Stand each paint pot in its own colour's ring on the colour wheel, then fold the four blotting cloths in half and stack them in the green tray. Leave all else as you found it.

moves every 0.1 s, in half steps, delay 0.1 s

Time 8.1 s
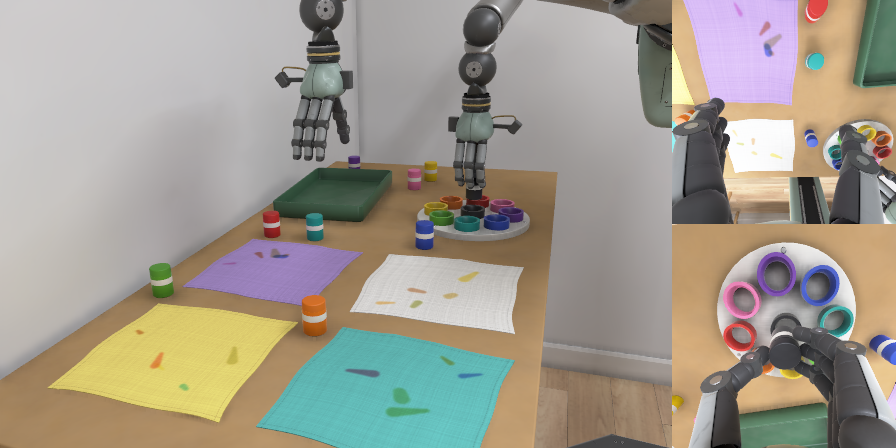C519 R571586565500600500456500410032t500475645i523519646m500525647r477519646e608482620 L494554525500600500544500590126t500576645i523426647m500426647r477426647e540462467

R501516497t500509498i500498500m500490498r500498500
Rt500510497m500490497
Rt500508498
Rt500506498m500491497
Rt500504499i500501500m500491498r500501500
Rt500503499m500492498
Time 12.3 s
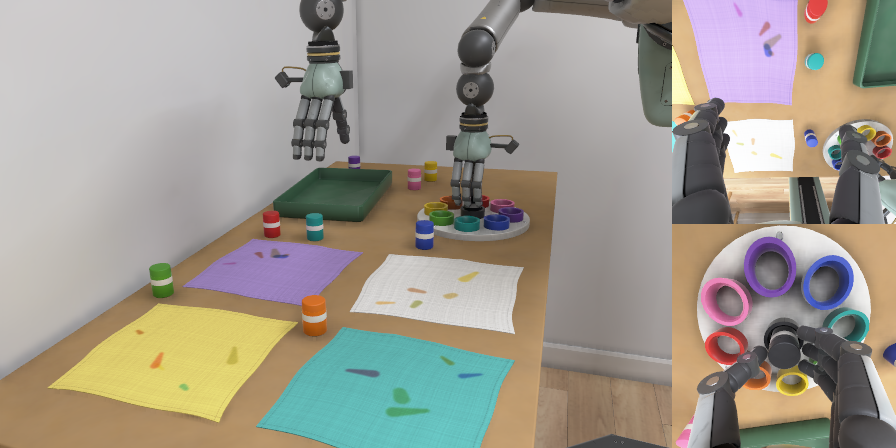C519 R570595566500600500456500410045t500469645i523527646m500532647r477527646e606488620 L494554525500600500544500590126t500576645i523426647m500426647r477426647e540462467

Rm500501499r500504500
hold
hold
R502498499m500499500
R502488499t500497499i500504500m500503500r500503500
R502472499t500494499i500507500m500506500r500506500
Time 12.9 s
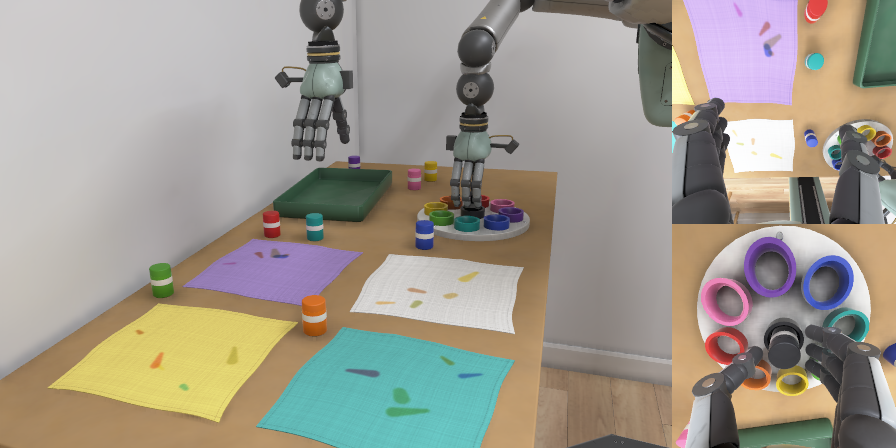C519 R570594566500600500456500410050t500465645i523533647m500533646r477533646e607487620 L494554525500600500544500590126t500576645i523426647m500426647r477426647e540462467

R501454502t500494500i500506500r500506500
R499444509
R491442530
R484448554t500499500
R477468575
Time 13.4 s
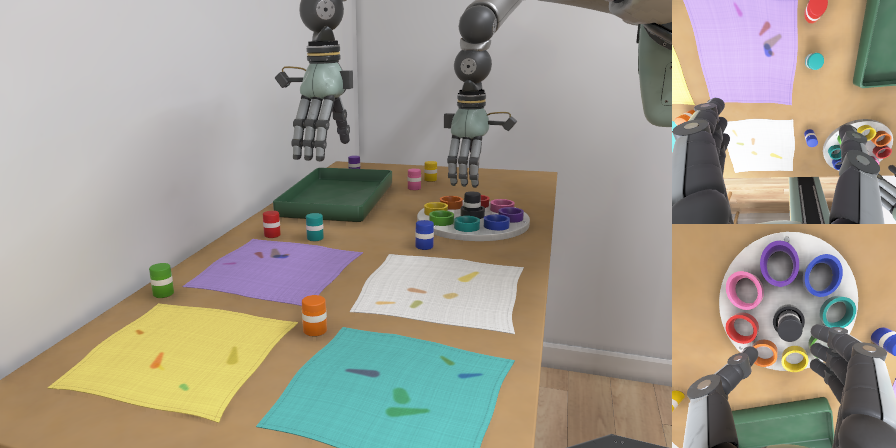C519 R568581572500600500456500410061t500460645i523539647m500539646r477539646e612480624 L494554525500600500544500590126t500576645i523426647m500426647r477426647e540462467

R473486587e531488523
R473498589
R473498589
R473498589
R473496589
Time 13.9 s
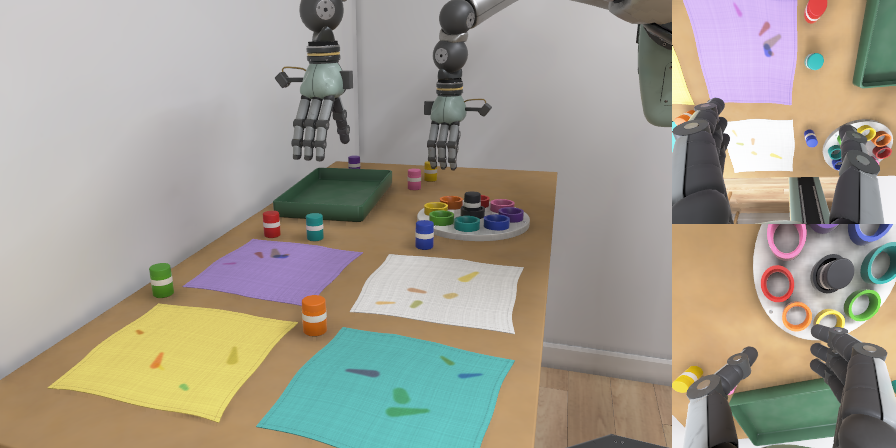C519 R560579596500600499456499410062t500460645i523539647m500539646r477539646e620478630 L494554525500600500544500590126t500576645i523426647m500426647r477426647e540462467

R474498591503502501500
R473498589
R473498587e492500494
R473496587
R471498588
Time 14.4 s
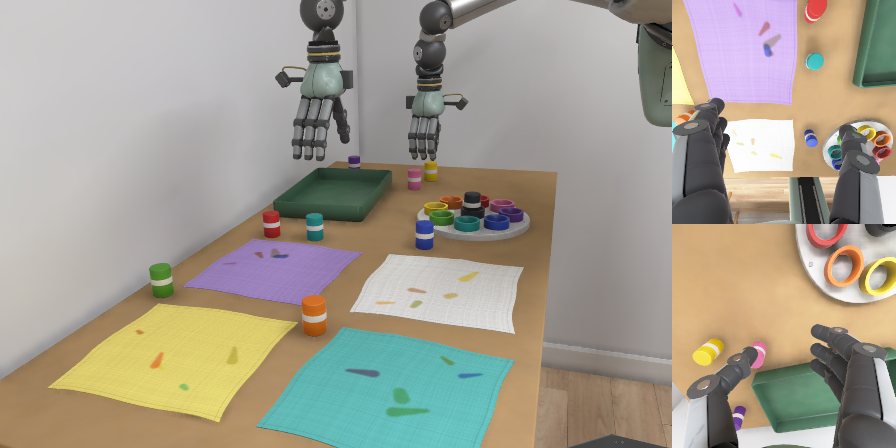C519 R553578621500600500456500410062t500460645i523539647m500539646r477539646e621479631 L494554525500600500544500590126t500576645i523426647m500426647r477426647e540462467

R473504583
R480518566
R488530546
R495532523
R500526506
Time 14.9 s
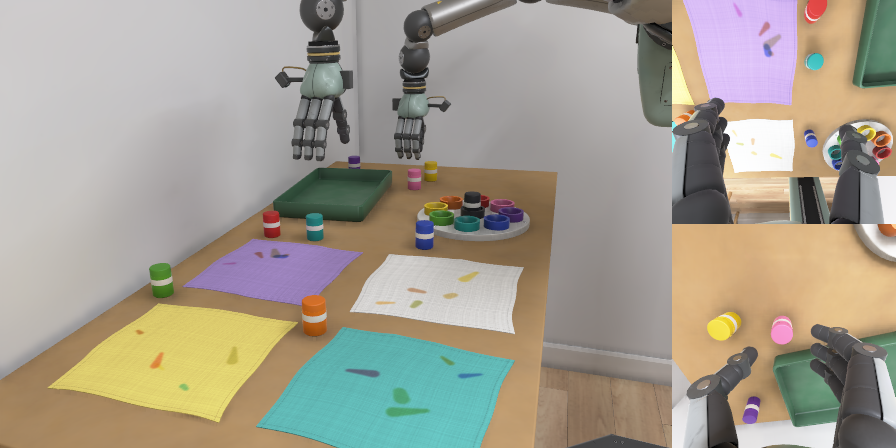C519 R547584637500600500455500410062t500460645i523539647m500539646r477539646e617484629 L494554525500600500544500590126t500576645i523426647m500426647r477426647e540462467

R501514497
hold
hold
hold
hold
R502508499
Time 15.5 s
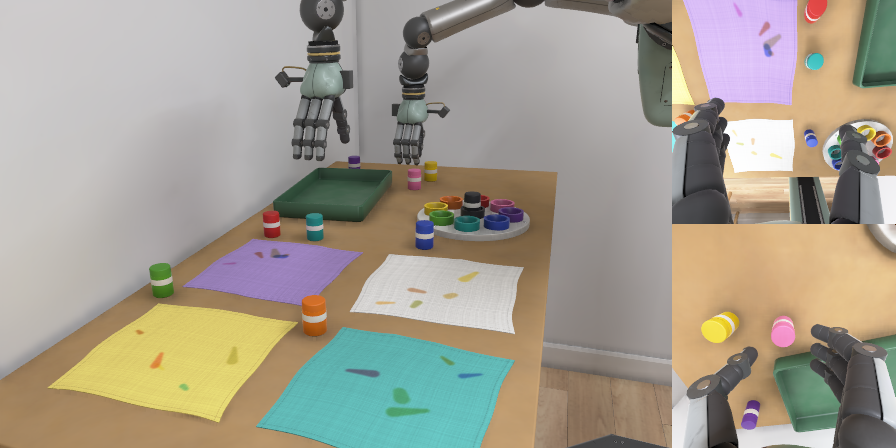C519 R547586637500600500455500410062t500460645i523539647m500539646r477539646e617485629 L494554525500600500544500590126t500576645i523426647m500426647r477426647e540462467

R502518499
R502526499e488530496
R502532499e488534496
R504534499500500500500
R504532499
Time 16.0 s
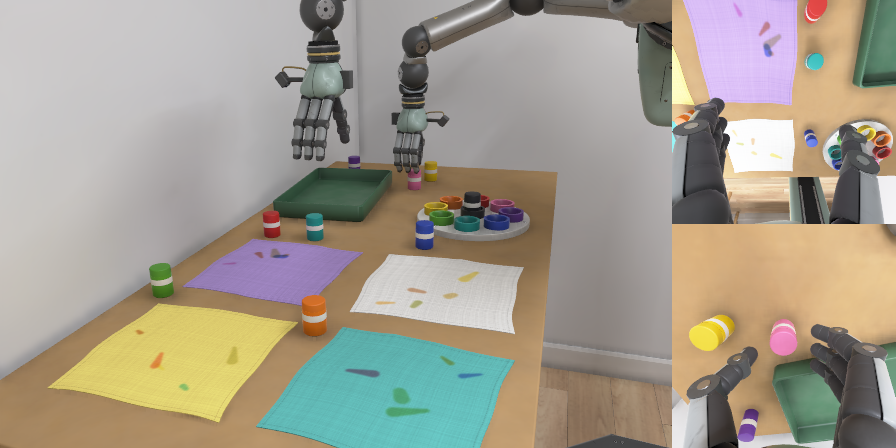C519 R547594637500600500455500410062t500460645i523539647m500539646r477539646e616491629 L494554525500600500544500590126t500576645i523426647m500426647r477426647e540462467

R502528499
R501520497
R503510497
hold
R502498499
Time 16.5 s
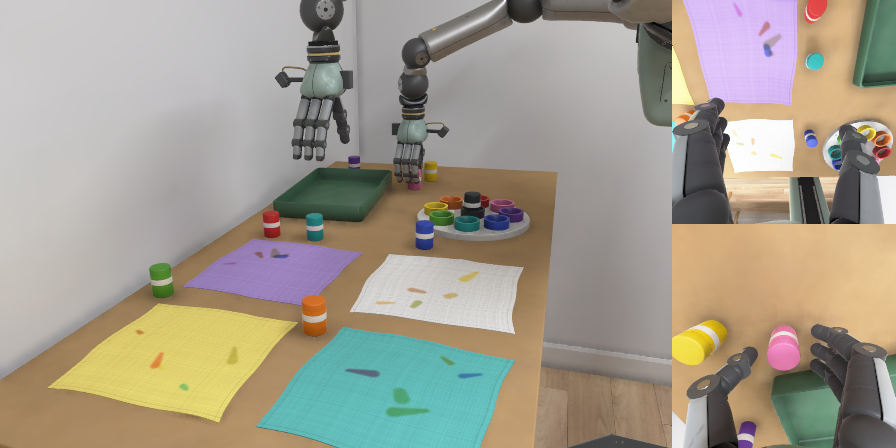C519 R547599637500600500456500410062t500460645i523539647m500539646r477539646e615494629 L494554525500600500544500590126t500576645i523426647m500426647r477426647e540462467

hold
Rt500502500i500498500m500498500r500498500
Rt500505500i500495500m500495500r500495500
Rt500509500i500491500m500492500r500491500
Rt500511500i500489500m500489500r500489500
Rt500512500i500489500m500488500r500489500
Rt500502500i500499500m500499500r500499500
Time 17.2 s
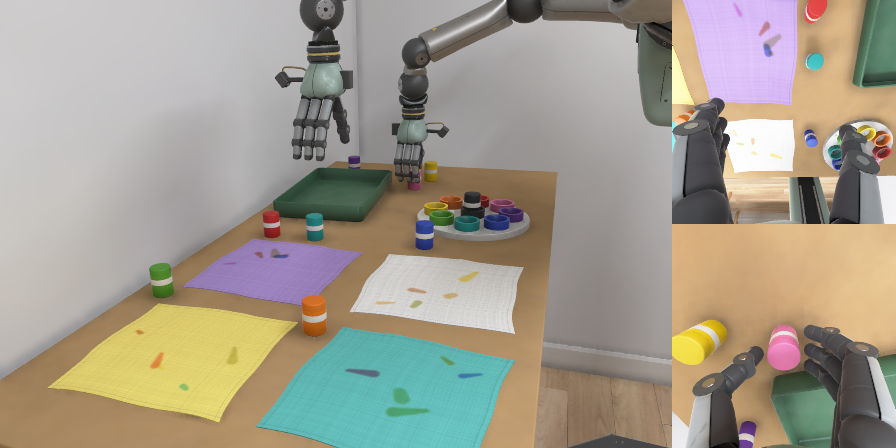C519 R547599637500600500456500410040t500470645i523528647m500528646r477528646e615494629 L494554525500600500544500590126t500576645i523426647m500426647r477426647e540462467

Rt500506499i500497500m500498500r500498500
Rt500502500m500499500r500499500
Rt500506500i500495500m500495500r500495500
Ri500495500r500495500
Rt500501500i500499500m500500501r500500501
Rt500505498i500499499m500498499r500499499
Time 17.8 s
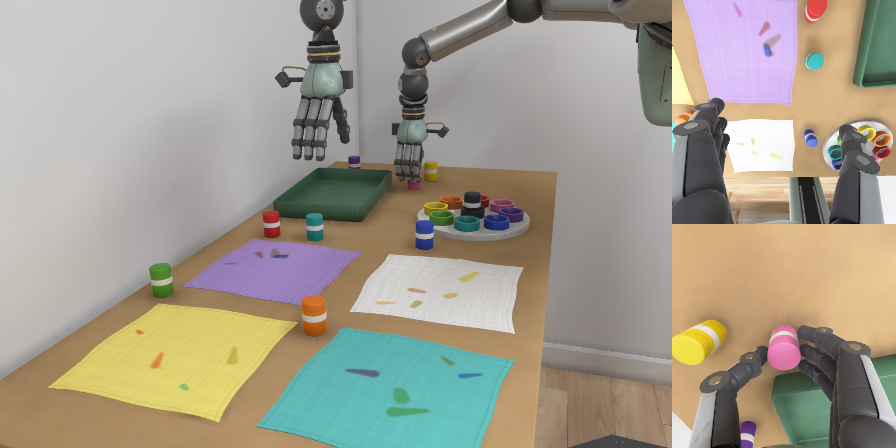C519 R547599637500600500456500410032t500475645i523522647m500525647r477523647e615494629 L494554525500600500544500590126t500576645i523426647m500426647r477426647e540462467

Rt500510496i500497498m500494498r500497498
Rt500512495i500495498m500493497r500495498
Rt500510497i500496499m500492498
Rt500509498i500496500m500489498r500497500
Rm500488497
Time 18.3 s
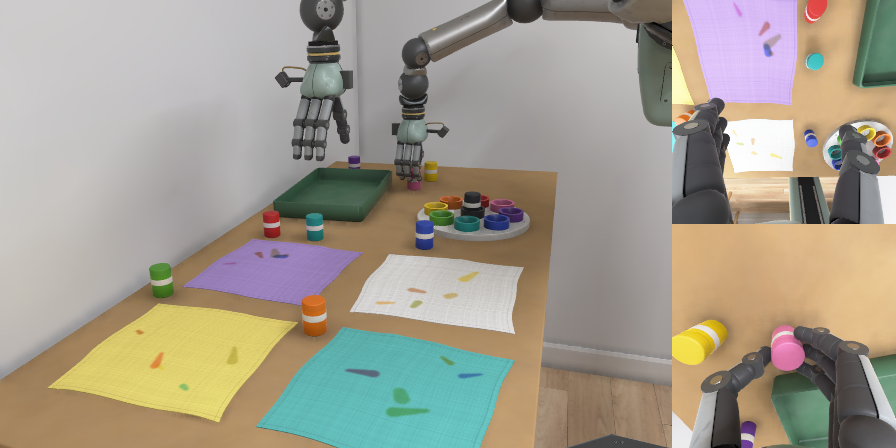C519 R547599637500600500456500410030t500479643i523520645m500527647r477519645e615494629 L494554525500600500544500590126t500576645i523426647m500426647r477426647e540462467

Rt500509498m500487497r500498500
Ri500496499
hold
Rt500508498i500497499m500490498
Rt500507498i500498499m500492498r500501500
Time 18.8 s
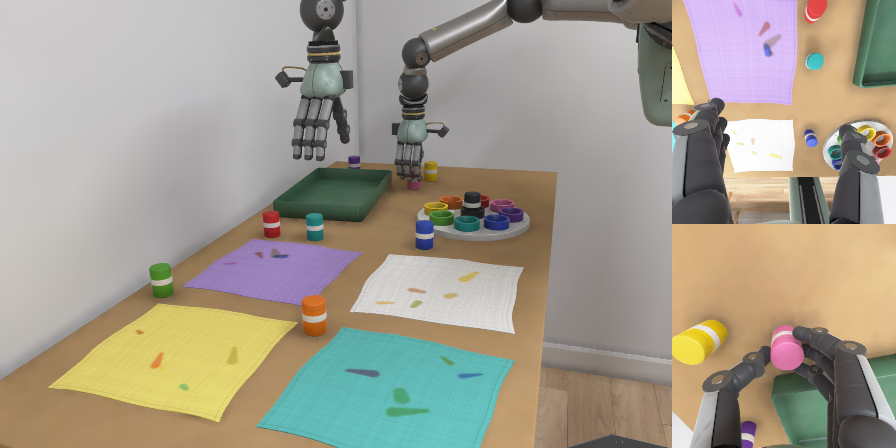C519 R547599637500600500456500410030t500479644i523519646m500526647r477517645e615494629 L494554525500600500544500590126t500576645i523426647m500426647r477426647e540462467

Rt500506499i500499500
Rt500505499r500502501
Rm500490498
Rt500505499i500499500m500492499
Rt500504499m500494499r500501500
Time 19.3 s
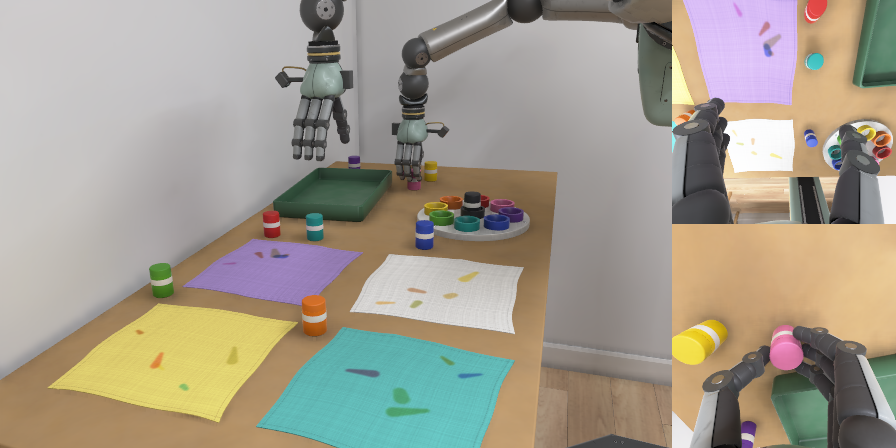C519 R547599637500600500456500410031t500477645i523519646m500526647r477519646e615494629 L494554525500600500544500590126t500576645i523426647m500426647r477426647e540462467

Ri500501500r500501500
Rt500503499r500502500
Rt500502499m500495499
R503498497
Rt500503499m500493498
Rt500506498i500499500m500492498r500499500
Rt500507498i500498500r500498500
Rt500508498m500492498
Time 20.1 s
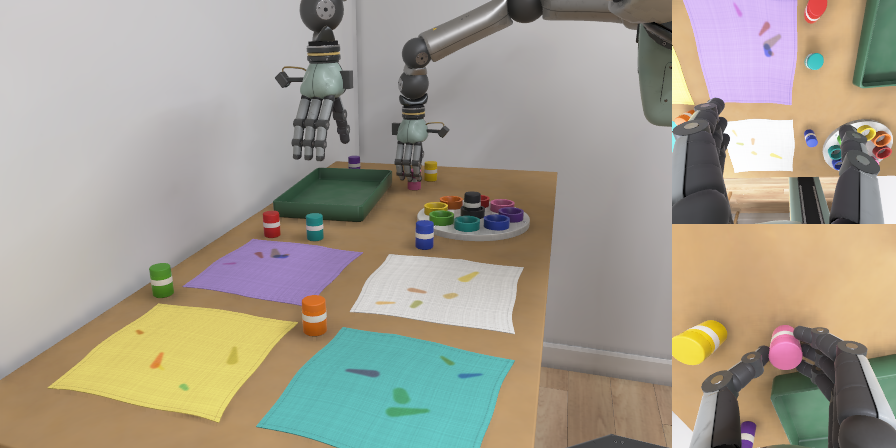C519 R547599637500600500456500410031t500477645i523519646m500526647r477520646e615494629 L494554525500600500544500590126t500576645i523426647m500426647r477426647e540462467

R501494497m500491498r500498500
R501482497t500507498
R501466497t500506499m500493499
R504452499t500504499r500501500
R508440491t500503499i500499500m500494499
R514430480i500501500r500502500
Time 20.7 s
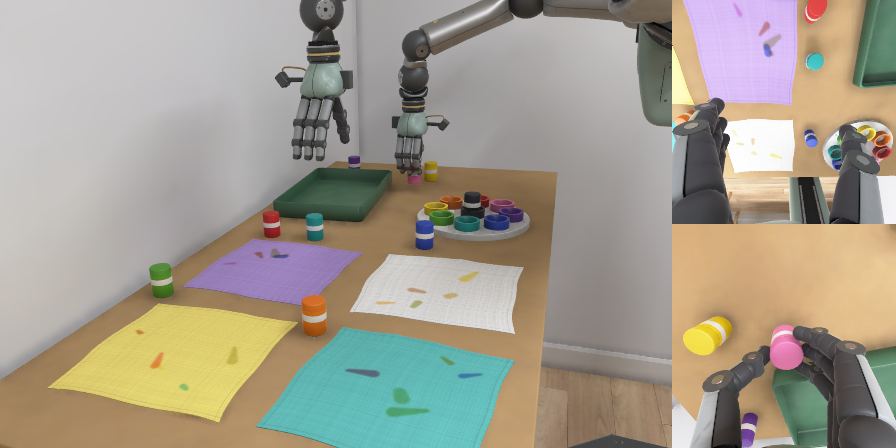C519 R547591637500600500456500410031t500477645i523519646m500526647r477519646e617488630 L494554525500600500544500590126t500576645i523426647m500426647r477426647e540462467

R525438462t500502499
R540462442r500502500
R550482430m500493498r500501500e526486514
R553494425t500505499i500499500m500492498r500499500e523488511
R552498423t500507499i500498500
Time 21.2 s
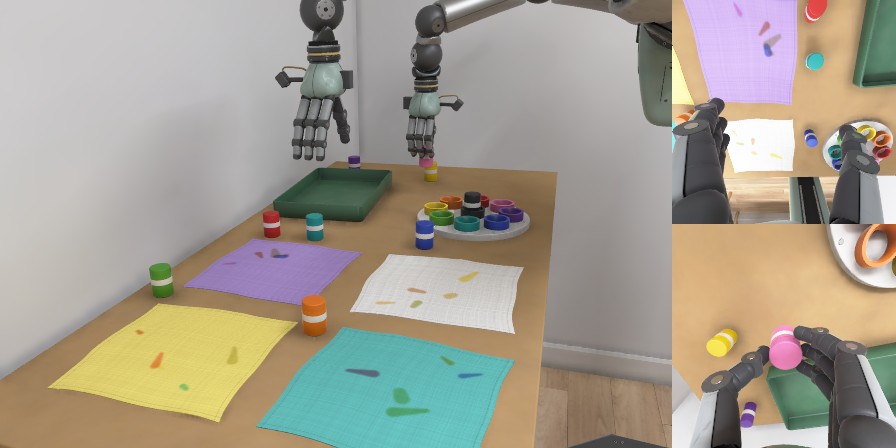C519 R556580624499600501456500410031t500476645i523520646m500525647r477521646e626482635 L494554525500600500544500590126t500576645i523426647m500426647r477426647e540462467

R550498424t500508498m500492498r500498500
R552498423t500507498
R552498423t500505498m500493498
R553498425t500503499i500500499m500494499r500501501
R550498424i500501500m500495499e495498497
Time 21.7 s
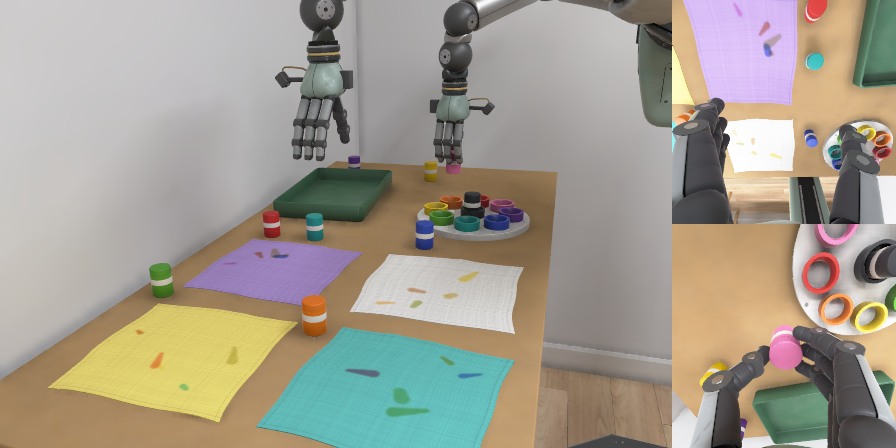C519 R570580603499600501456500410031t500477645i523519646m500526647r477519646e630482637 L494554525500600500544500590126t500576645i523426647m500426647r477426647e540462467

R552498423t500502499r500502500e489496493
R550498424e484498491
R551500426e478500486
R548502429t500505499m500493498r500499500e471488478
R542512437t500507499i500498500m500492498e469484477
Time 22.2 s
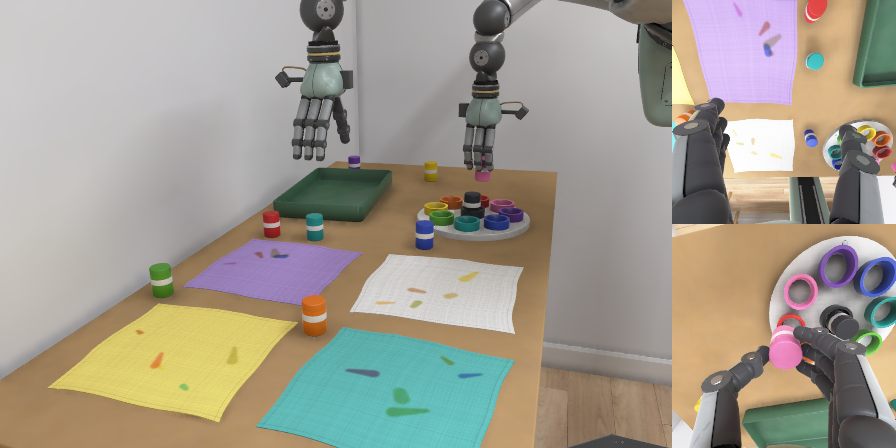C519 R583581583500600501456500410032t500476645i523520646m500526647r477521646e625480634 L494554525500600500544500590126t500576645i523426647m500426647r477426647e540462467

R533524453t500508498i500498499r500498499
R520530472t500507498
R511530488t500505499m500493499r500499500
R504520499t500504499i500500501m500494498r500501500
hold
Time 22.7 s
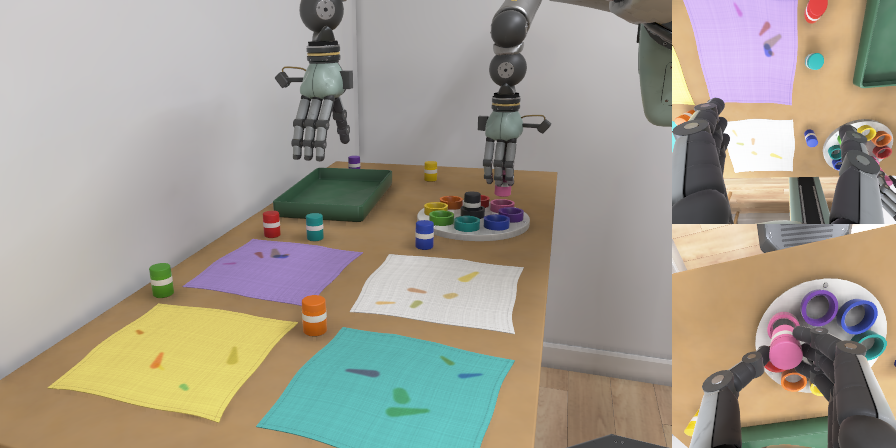C519 R589588575500600500455500410031t500477645i523519646m500526647r477519646e620483631 L494554525500600500544500590126t500576645i523426647m500426647r477426647e540462467

R502500499t500503499
Ri500500499m500494499r500501501
Rt500502499m500495499
R502502499
R502506499t500504499m500493498
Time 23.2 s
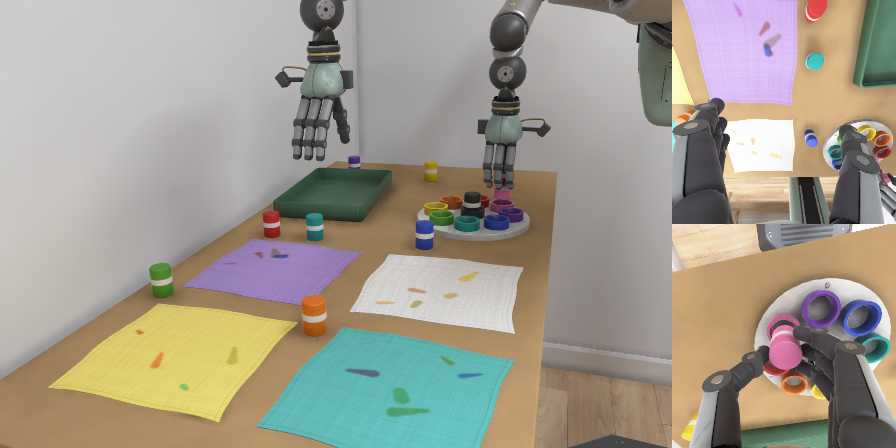C519 R589588575500600500456500410032t500476645i523519646m500526647r477521646e620483631 L494554525500600500544500590126t500576645i523426647m500426647r477426647e540462467

R500508500t500505498i500499500r500499499
R501510502t500507498m500492498r500498499
R502510499
R502510499t500507498i500498500m500491498
R502508499
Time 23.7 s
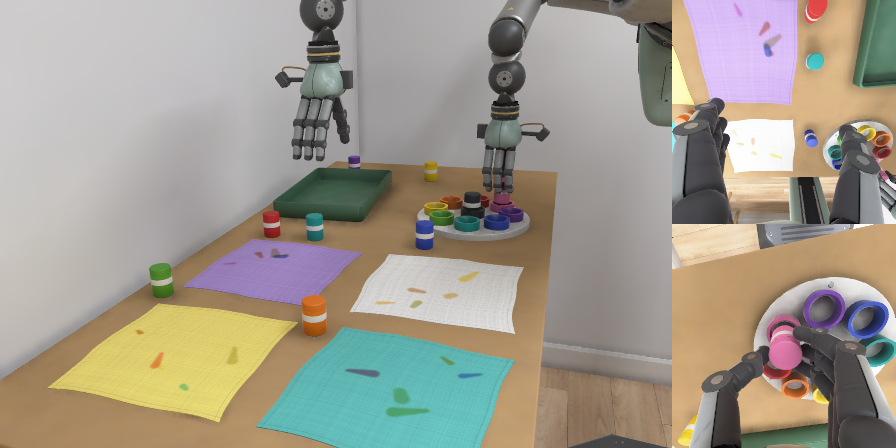C519 R589591575500600500456500410031t500477645i523519646m500525647r477519646e620485631 L494554525500600500544500590126t500576645i523426647m500426647r477426647e540462467

R502508499
R501510497m500492498
R501510497t500506499i500499500m500493499
R502510499
R502510499t500505499
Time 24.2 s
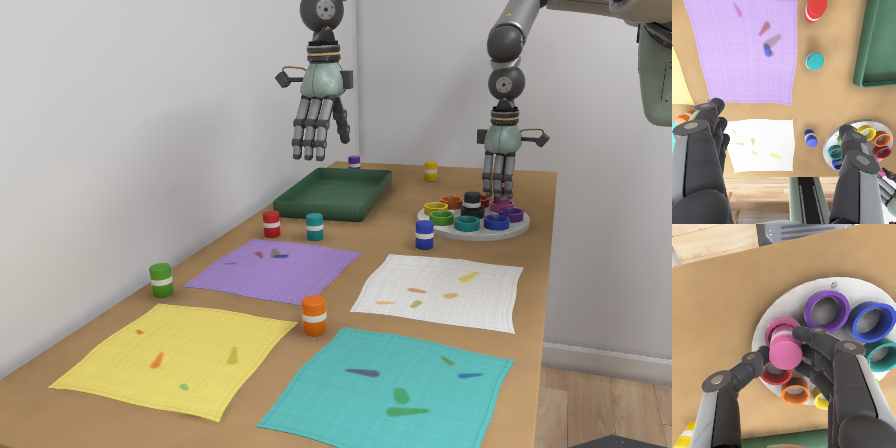C519 R589594575500600500456500410031t500477645i523519646m500526647r477519646e619487631 L494554525500600500544500590126t500576645i523426647m500426647r477426647e540462467

R502510499t500504499i500500499m500493498r500501500
R502510499t500503499m500494498
R502498499t500502499i500501500m500495499r500502501
hold
hold
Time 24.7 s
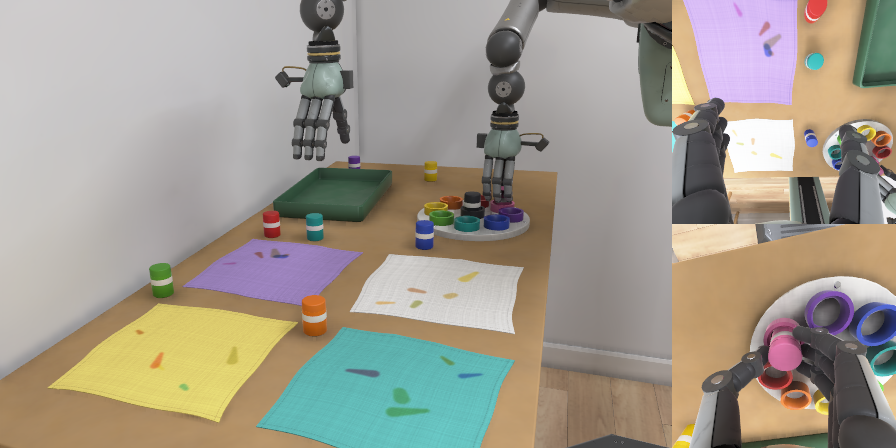C519 R589595575500600500456500410031t500476645i523519646m500525647r477520646e619488631 L494554525500600500544500590126t500576645i523426647m500426647r477426647e540462467

R502498499
hold
hold
Rm500496499
Rt500501500m500499500
Rt500499500m500501500
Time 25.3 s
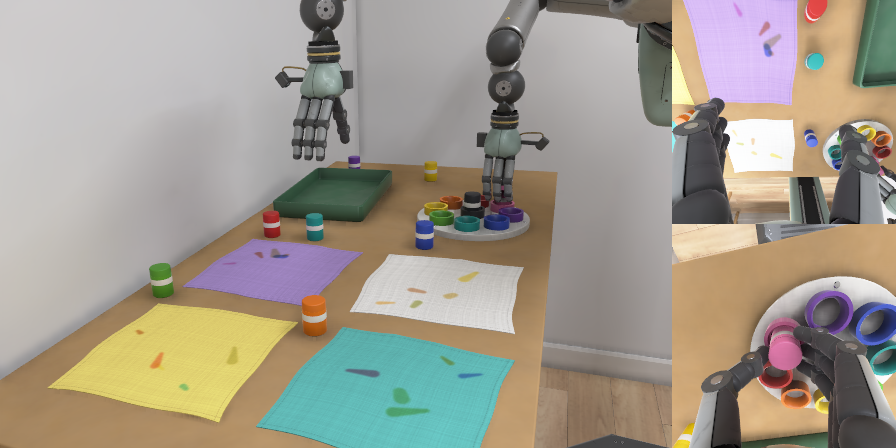C519 R589595575500600500456500410032t500476645i523519646m500525647r477521647e619488631 L494554525500600500544500590126t500576645i523426647m500426647r477426647e540462467

Ri500501500r500501500
Rt500499500i500502500m500501500r500502500
Rt500498500m500501500
Rt500497500i500504500m500503500r500504500
Rt500493500i500508500m500506500r500507500
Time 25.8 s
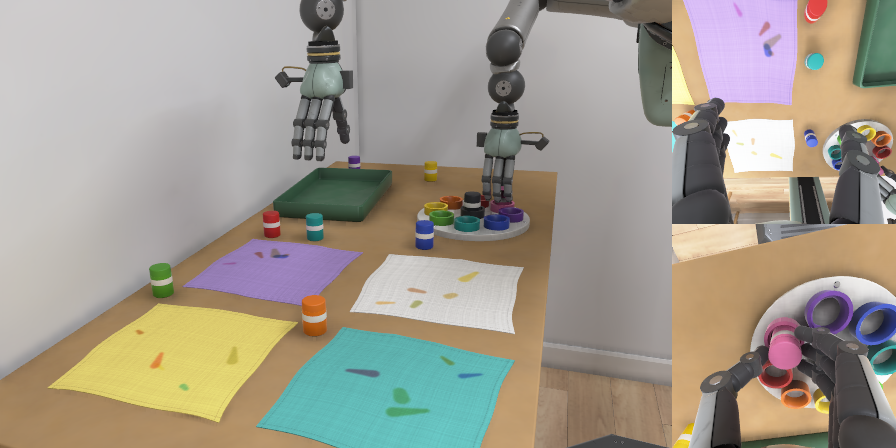C519 R589595575500600500456500410035t500474645i523521646m500527647r477523647e619488631 L494554525500600500544500590126t500576645i523426647m500426647r477426647e540462467

Rt500491500i500511501m500508500r500510500
Rm500505499
Ri500505500m500502499
Rm500499500
Rm500499500
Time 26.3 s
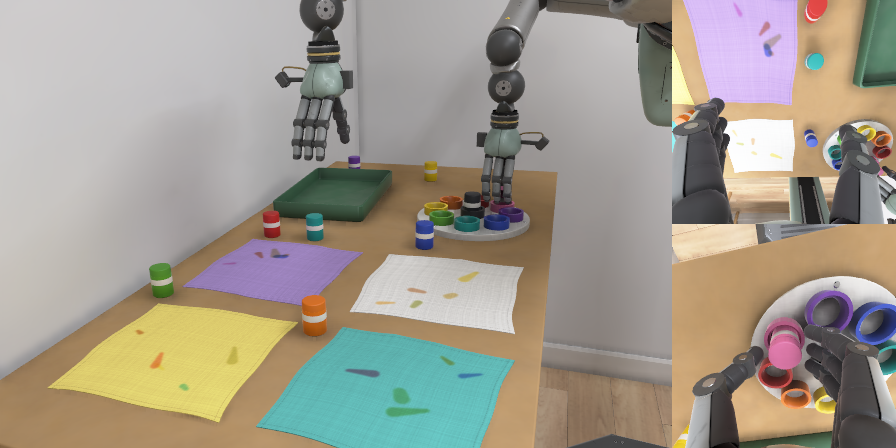C519 R589595575500600500456500410050t500465645i523532646m500533647r477533647e619488631 L494554525500600500544500590126t500576645i523426647m500426647r477426647e540462467

hold
hold
R502486499t500497500i500504500m500503500r500503500
R502472499t500494500i500507500m500506500r500506500
R502456499i500506500
R499444504
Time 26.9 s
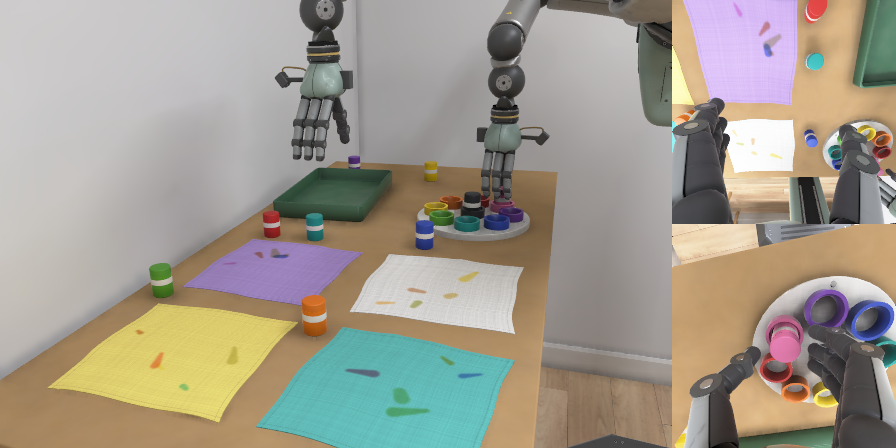C519 R589590575500600500456500410059t500461645i523538646m500538647r477537647e620485632 L494554525500600500544500590126t500576645i523426647m500426647r477426647e540462467

R492438526
R483444550
R477464575e551478525
R473484587e546490523
R472496592e538500519
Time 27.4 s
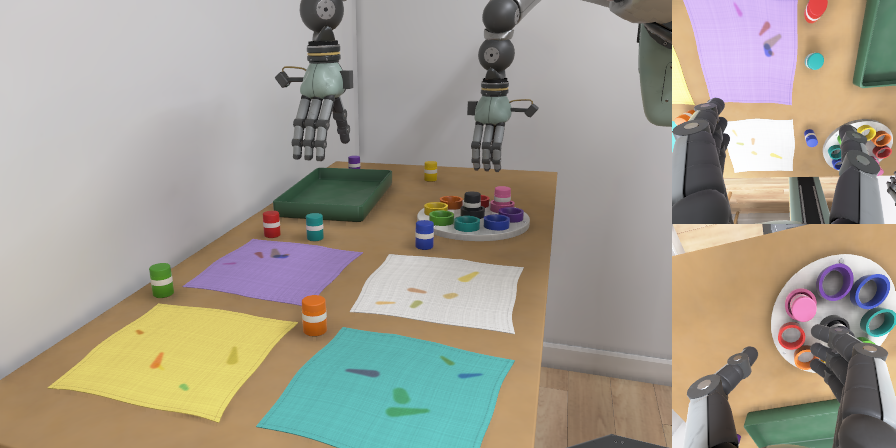C519 R584579590500600500456500410062t500460645i523539646m500539647r477539647e632478637 L494554525500600500544500590126t500576645i523426647m500426647r477426647e540462467

R471498594
R471498594
R470496592
R470498592
R468498593
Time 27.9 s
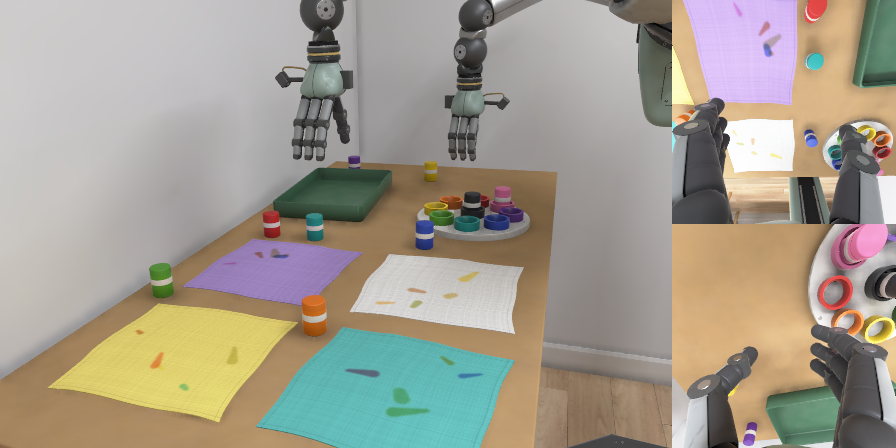C519 R575578616500600500456500410062t500460645i523539646m500539647r477539647e639480641 L494554525500600500544500590126t500576645i523426647m500426647r477426647e540462467

R470498592e492496496
R470498592
R468496593
R469496591
R471498588
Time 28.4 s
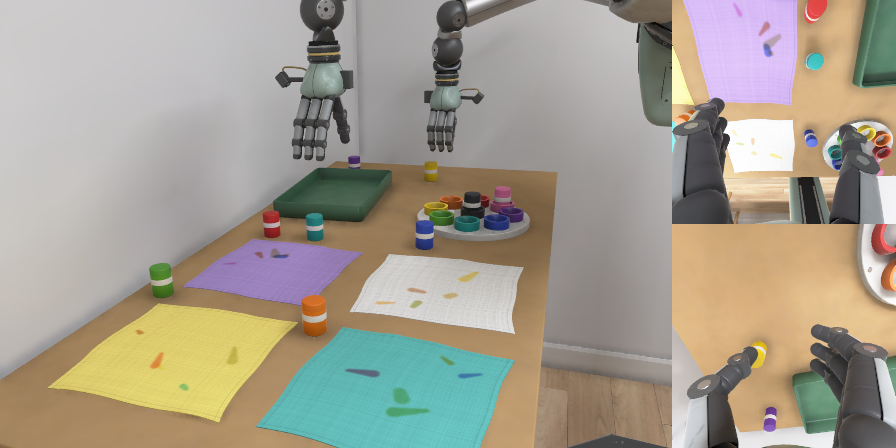C519 R567578642500600500456500410062t500460645i523539646m500539647r477539647e636480640 L494554525500600500544500590126t500576645i523426647m500426647r477426647e540462467

R473504583
R478518567
R486530545
R494532521
R499526504
